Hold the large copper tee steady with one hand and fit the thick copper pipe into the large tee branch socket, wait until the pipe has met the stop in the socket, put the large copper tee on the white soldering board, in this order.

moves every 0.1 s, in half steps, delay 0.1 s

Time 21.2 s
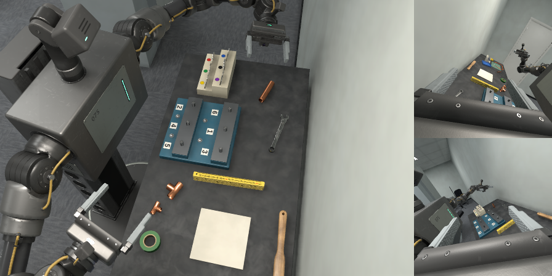C559 R444687322552507585583517448110e365732257 L535707448495507400402480504110e478718543

hold
B495500500
B482500500
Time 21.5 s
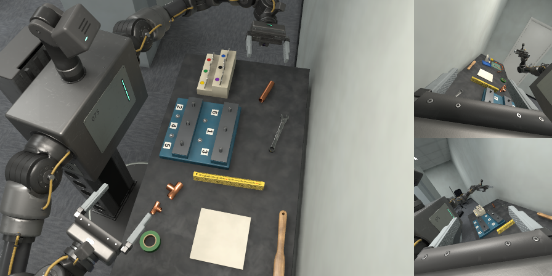C559 R444687322552507585583517448110e364732258 L535707448495507400402480504110e477718543

B467500500
B456500500
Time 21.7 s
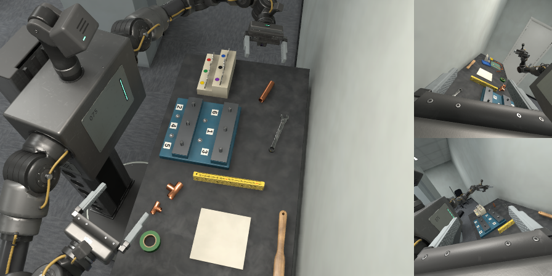C559 R439687324552507585583518448110e358732260 L530708450495507400402480504110e471718546

B454500501
B460500501
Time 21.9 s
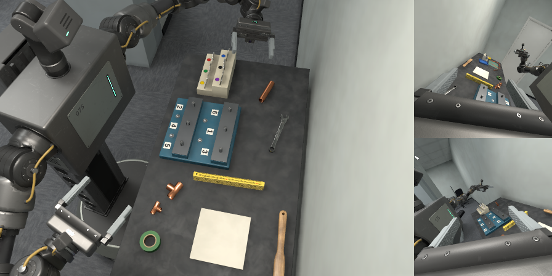C559 R427686329552507585584517448110e349732264 L518707455495507400402481504110e461718550

B472500500
hold
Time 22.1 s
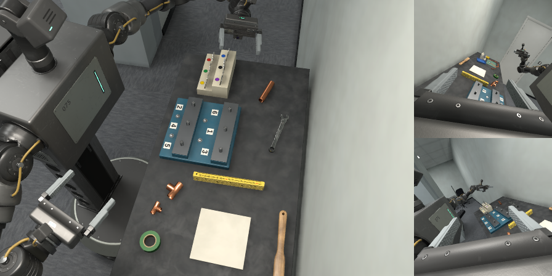C559 R421687331552507585584517448110e342732266 L512707457495507400402481504110e455718552

hold
hold
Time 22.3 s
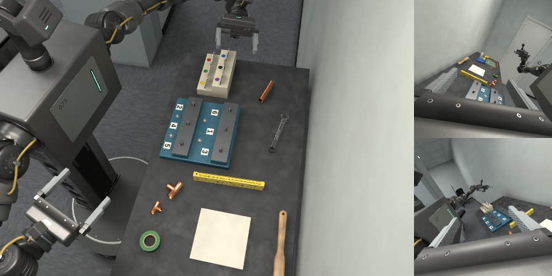C559 R422687331552507585583517448110e342732267 L513707457495507400402480504110e454718552

hold
hold
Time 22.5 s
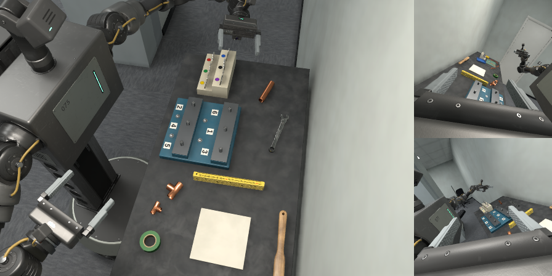C559 R422687331552507585583517448110e342732267 L512707457495507400402480504110e455718552

hold
hold
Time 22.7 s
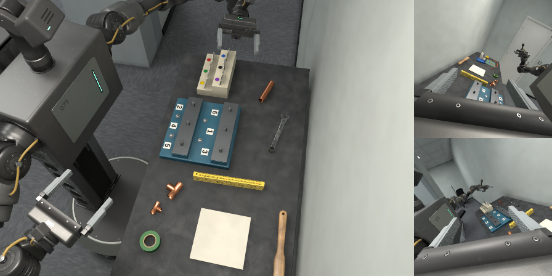C559 R421687331552507585584517448110e342732267 L512707457495507400402481504110e455718552

hold
hold
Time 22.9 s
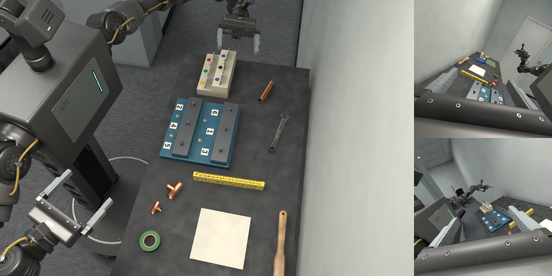C559 R422687331552507585583517448110e342732267 L512707457495507400402480504110e455718552

hold
R506504500497504501500 L503502499503494499496
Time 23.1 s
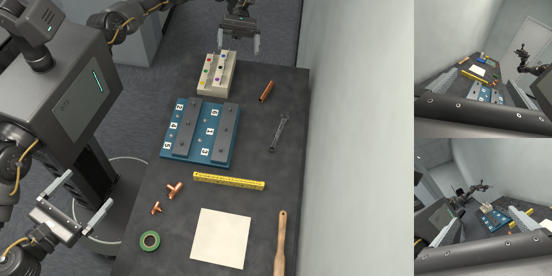C559 R422687331552507585583517448110e342732267 L512707457495507400402480504110e455718552

R518512498494508504496 L507508498504486500491
R527518496491512507500 L511512498509478499500
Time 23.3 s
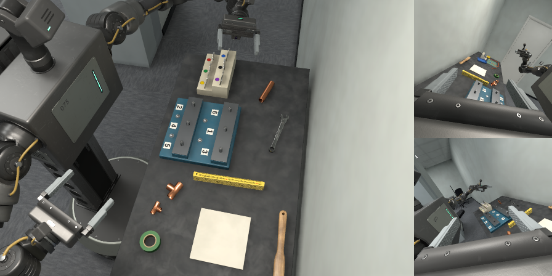C559 R423688331554509584582517445109e342731266 L513708456500509400402481499109e453718553

R534520496488516508495 L513514499511474500488
R537524497486518508500 L515514499513468501500
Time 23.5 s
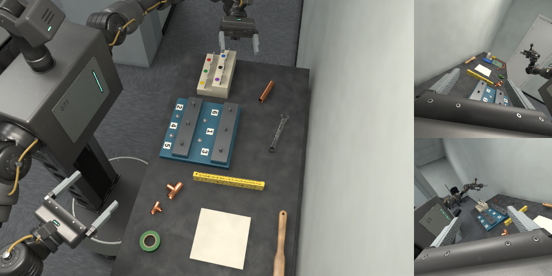C559 R427690330558514580578517440104e342727265 L515709456509513401402481489097e451717555

R542526497486520509500 L518518498513466501496
R543528495485522511500 L518520498513464501500
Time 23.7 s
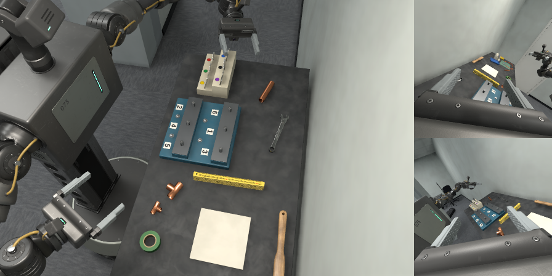C559 R432693330563521575573517434104e342722263 L516711456522517404405482475093e448717556

R543528493487522512496 L517520500514464503495
R543528493486522514500 L516518502514464503500
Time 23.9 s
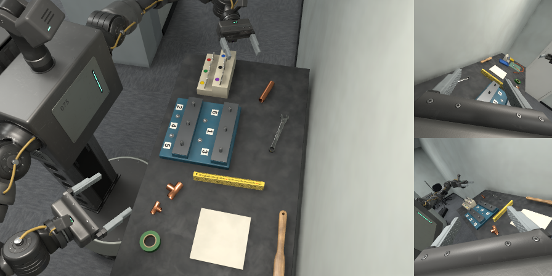C559 R436696330568527568567516427100e343716261 L518714456534522409409482462088e447718557

R543528493486522514500 L517516500514464503496
R541528494489522513500 L517518500513464505500
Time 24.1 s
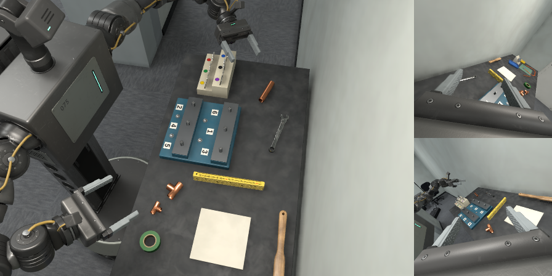C559 R441699329571534561560516421100e348712260 L520715456546527415416484449084e446716557

R541528494488522515496 L516520502512466507496
R538526496488520515500 L514518501512468507500e517450500
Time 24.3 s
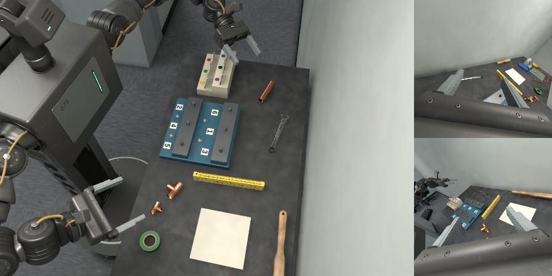C559 R445702328574540554553515416096e356711259 L522717456555532423423484438080e447712557

R537526499490518513500e575480499 L514518503510468506496e522466493
R537528499490520513500e570470502 L513518505510466508500e539508477
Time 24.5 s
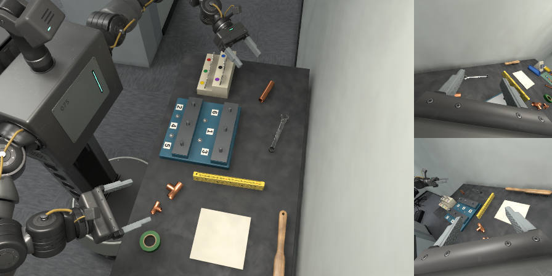C559 R449705328575546547546515413096e364709259 L523719457563537432432485428076e450708557

R537528499490520515496e573462505 L513518505509466510495e560536457
R538528502492520516500e576458508 L513518505511466511500e576530444
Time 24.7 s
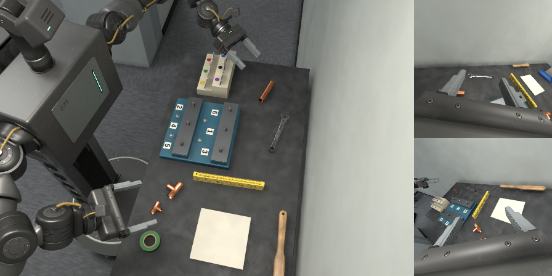C559 R454709328575553538537514408092e372706260 L525722457571542444445485418071e456712553

R539528504492520516500e578454513 L514520503511464511496e586510435
R530524505492518514500e567458515 L512514502509470510500e577492440
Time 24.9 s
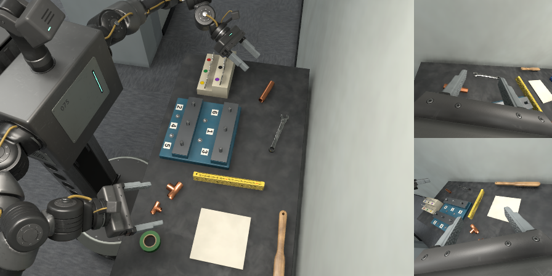C559 R458711329575558533531513406092e380701261 L526723458575546453453486413067e464714546

R520518504494514510500e552466514 L508510501506478507500e555474453
R513514505496512509500e539472511 L504510501506482507500e542456469
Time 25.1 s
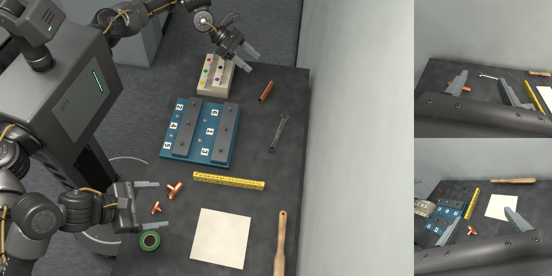C559 R461714329574562526524512404092e386697262 L527725458578549462463487408067e470711542

R512514507496510509497e532468510 L504508501504482506500e534434479
R514514508496510509500e530464512 L504508501504482506496e530420479
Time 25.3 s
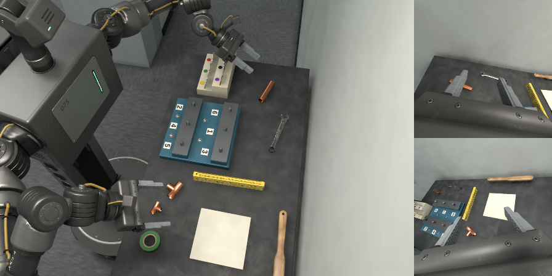C559 R462715330573564524521512403092e389694264 L528725458579551466467488406067e474705539

R513514510497510507496e529460513 L506510502503482508500e525412475
R513514511497510507500e528460515 L503510503503484508500e523410475
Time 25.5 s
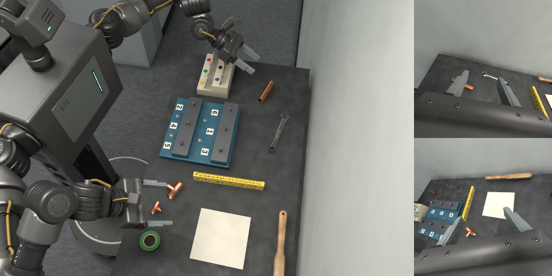C559 R464717331572567519516511402088e393690265 L528727458580554473476488404063e477695537

R511512511497510507500e528460515 L503510503503484508500e519412467
R509512514498510510500e533452521 L503512503503482508495e521406452
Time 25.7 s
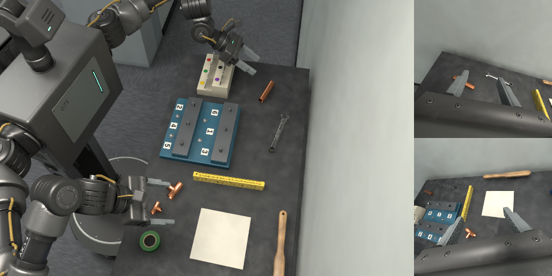C559 R465718333570569516512510401088e396686267 L529728458580556478482489402058e479686533

R506516524497512514500e542436531 L505514504505476510500e526390433
R502518529496516516496e550422543 L507516505506470513496e528388417
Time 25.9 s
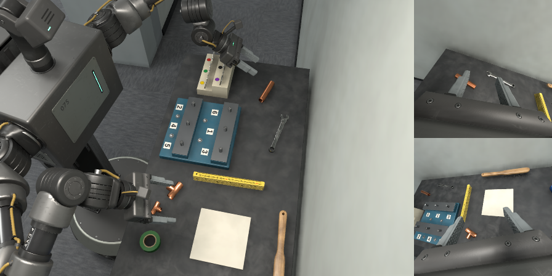C559 R465720335568572513508510401088e400679270 L529729458580558484488489401058e481675527

R493514534498518516500e552412555 L508516507505466515500e521398401
R485510539498520516500e549410562 L508518507503464514496e518414400
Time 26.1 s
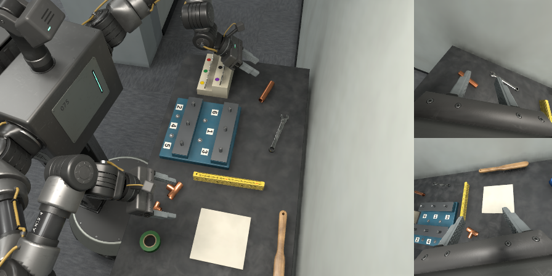C559 R465722339563577506499509400084e405670275 L530731459578563498504491401050e484664517

R478506541497520518500e546414569 L506518507503464514500e512428402
R474506539499520519497e541420572 L505518504503464514497e508440407
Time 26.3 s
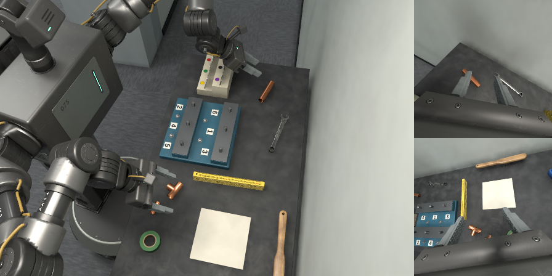C559 R463723342560580502493508401084e410661283 L531732460575566506515492401050e485657507

R477510538499522519500e534428571 L504518501501464515500e504446413
R479514537499520519500e531436574 L504518501499464514500e497454419
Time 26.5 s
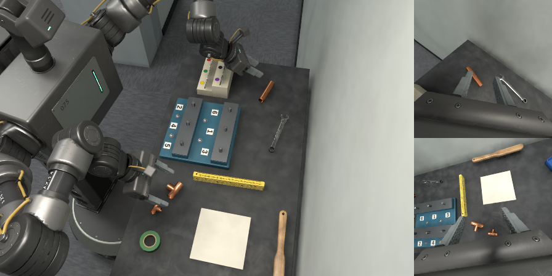C559 R460724347553585496482507402081e414653290 L532735460569570518532493405047e485651497

R480520540501520520500e528446571 L504516501499464514500e496466428
R483524538503520520500e525456568 L504516501497466514500e502486445
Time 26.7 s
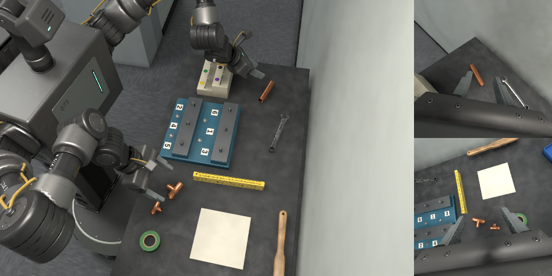C559 R457726351546589493474506404081e417647298 L532736460562574526544494411047e485647489

R486528535503520520500e525468563 L504518501497466514500
R490532532504520519500e524478559 L504518501497464514500
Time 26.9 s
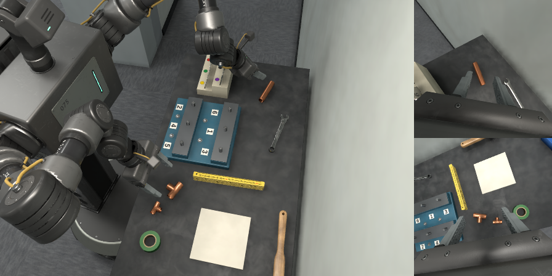C559 R456729354540591491468505405081e420643305 L532738460557576531553495415047e486647484

R495538530504520519500e525486553 L503518499495464513500
R499540525505520519500e525496546 L503518497493466512500
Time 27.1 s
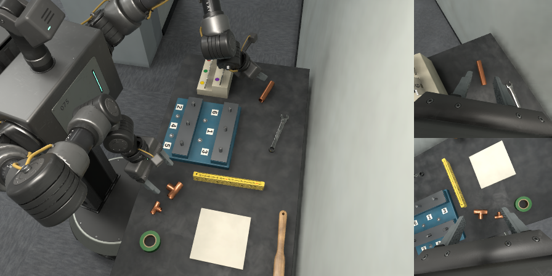C559 R456733358533594489461503408081e423641311 L533740460548580537564497423047e487649481

R500540522506520517500e526510532 L503518499493466512500
R503542520506520517500 L503516499491466512500e508512475
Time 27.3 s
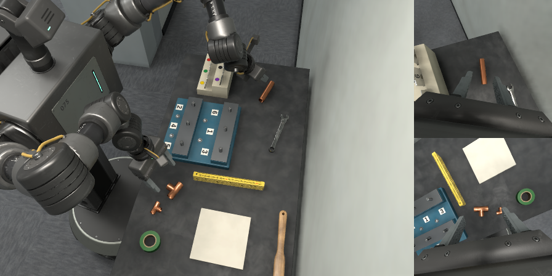C559 R456738360525596489452502412081e426642315 L533742460537583541576498435047e489651479

R506546517506518517500 L503518497491466512500e503506471
R509546514506516513500 L506518496492470510500e506510474
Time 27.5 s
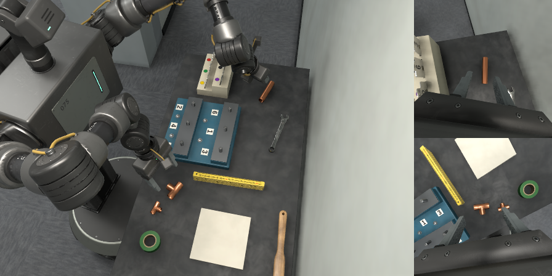C559 R457742362519598489447501415081e430646317 L534744460530586542582499443047e489651475

R509542510503510508500 L512524492496480505500
R509534510503506503500 L516530493497490501500
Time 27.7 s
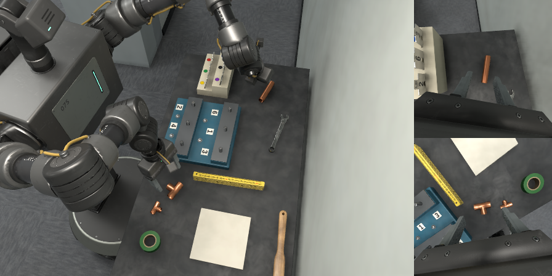C559 R458747363515598490444500417081e433650318 L535746459525587542586500450047e490653473

R506520507 L512522496
R501506503500500500500
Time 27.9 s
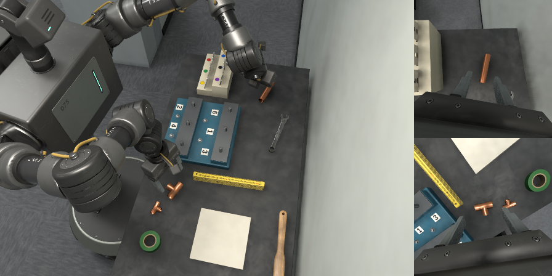C559 R459750364514598490443500418081e434652319 L537749459524587542587500451047e491656472

L498500499500500500500
hold
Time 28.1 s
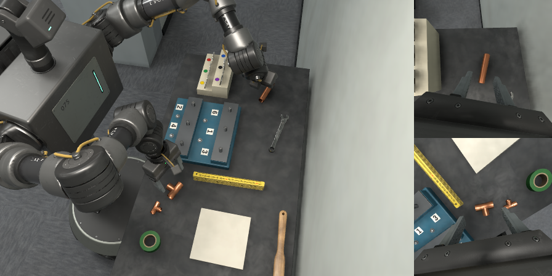C559 R458749364514598490443500418081e434652319 L536749459524587542587500451047e491656472

hold
hold
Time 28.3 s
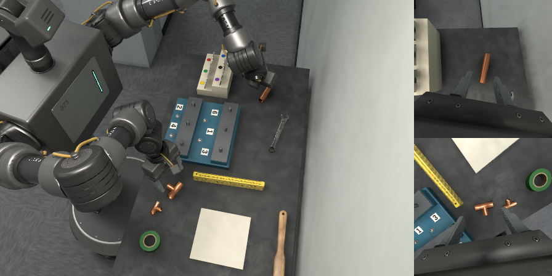C559 R458749364515598490443500418081e434652319 L536749459524587542587500451047e491656472

R503516497 L504514500
R504534495 L507532498
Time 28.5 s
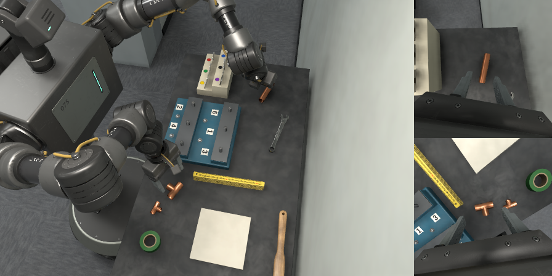C559 R459752364515598490443500418081e435653319 L537751459524587542587500451047e492657471

R504554495 L510552497
R507566494 L511564498
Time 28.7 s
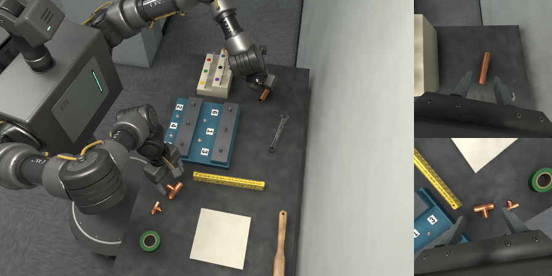C559 R459756363514598490443500418081e437658318 L537756458524587542587500451047e493661470

R504568495 L508566501
R501562496 L505562504
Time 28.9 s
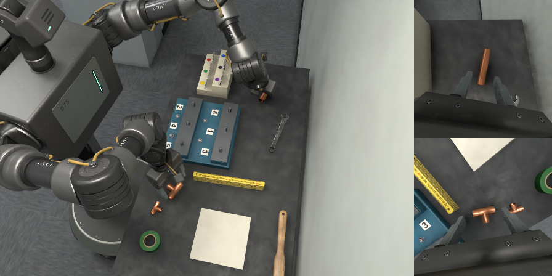C559 R460764363514598490443500418081e440664318 L539763458524587543587500451047e495666469

R501550498500500500500e515536506 L503548503
R500536500 L501534503498500499500
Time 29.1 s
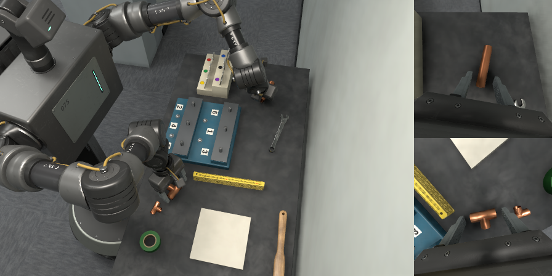C559 R460769362514599490443500418081e441668319 L539769459524587543587500451047e496670469

R500518500 L500518500
hold
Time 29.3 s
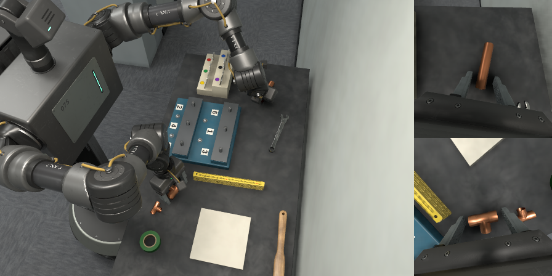C559 R460772363514599490443500418081e442670319 L539771459524588542587500451047e497672469

hold
hold
R500500500500500500460 L500498500500500500460
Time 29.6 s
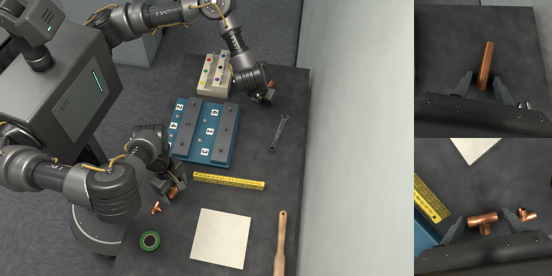C559 R460772362514598490443500418081e442670319 L539771459524588542587500451047e497672469

R499500502500500500460 L499498502500500500460
R499500502500500500460 L499500502500500500460
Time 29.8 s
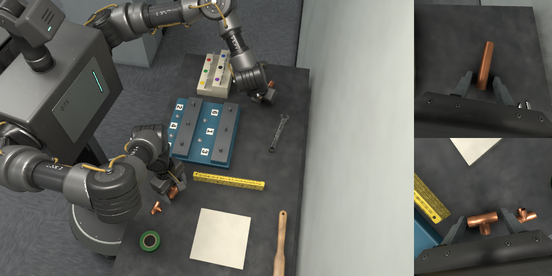C559 R460772362514598490443500418061e442670319 L539771459524588542587500451034e497671469

R500500500500500500460 L500500500500500500465
R500500500500500500490
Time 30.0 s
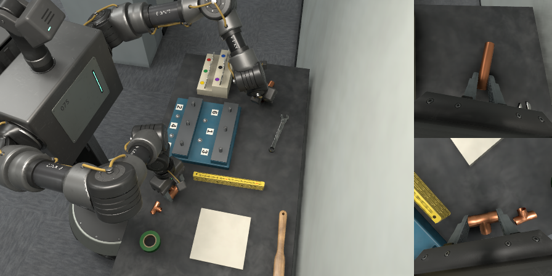C559 R460772363514599490443500418058e442670319 L539771459524588542587500451021e497672469

R500500500500500500490
R500498500500500500490 L498494499
R502486501 L495472496
